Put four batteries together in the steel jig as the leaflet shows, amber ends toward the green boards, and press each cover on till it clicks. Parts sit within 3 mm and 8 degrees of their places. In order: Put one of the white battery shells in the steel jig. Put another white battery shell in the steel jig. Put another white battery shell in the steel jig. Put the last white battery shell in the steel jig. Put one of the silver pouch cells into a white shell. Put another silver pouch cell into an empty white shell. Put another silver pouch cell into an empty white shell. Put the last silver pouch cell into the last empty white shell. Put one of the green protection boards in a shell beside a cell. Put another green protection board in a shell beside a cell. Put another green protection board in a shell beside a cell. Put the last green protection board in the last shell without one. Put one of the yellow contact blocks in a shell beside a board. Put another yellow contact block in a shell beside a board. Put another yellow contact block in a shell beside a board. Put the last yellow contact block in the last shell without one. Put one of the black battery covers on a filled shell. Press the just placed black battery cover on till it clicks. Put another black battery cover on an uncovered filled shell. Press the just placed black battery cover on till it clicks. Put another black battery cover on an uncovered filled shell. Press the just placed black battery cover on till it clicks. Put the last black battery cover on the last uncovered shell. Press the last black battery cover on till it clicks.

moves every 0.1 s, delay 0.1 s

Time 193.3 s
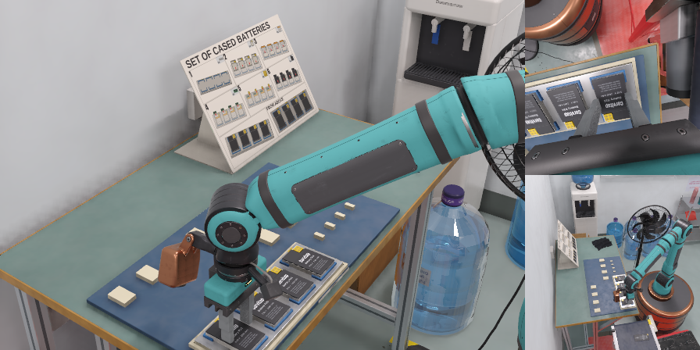C532 R491706452500600499443499418064

R499467500
R499457499
R499454499
R499460499
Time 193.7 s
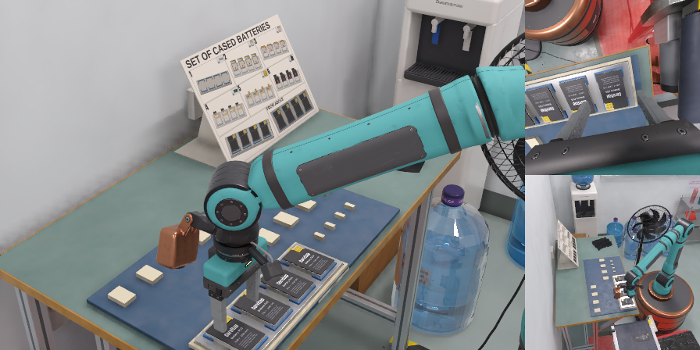C532 R491692452499600499443499418080

R499471500
R499483500
hold
hold
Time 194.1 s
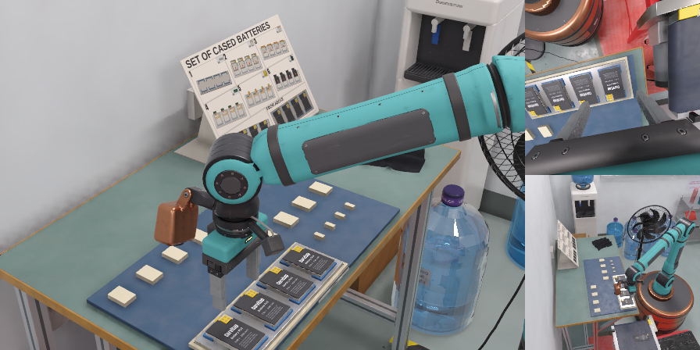C532 R491684452499600499443499418080

hold
hold
hold
hold
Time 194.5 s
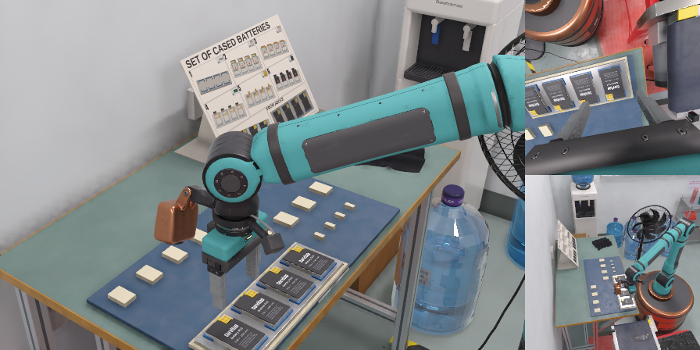C532 R491684452500600499443499418080

hold
hold
hold
hold
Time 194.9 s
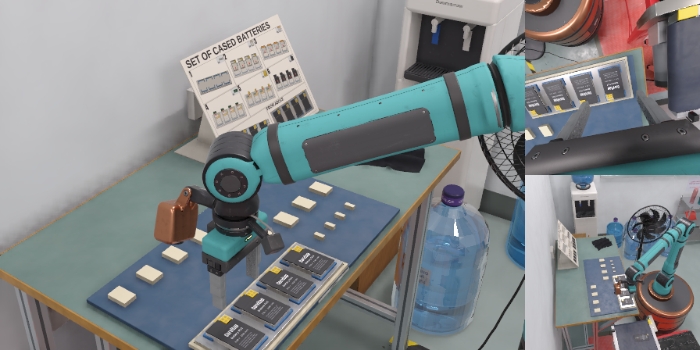C532 R491684452500600499443499418080

done
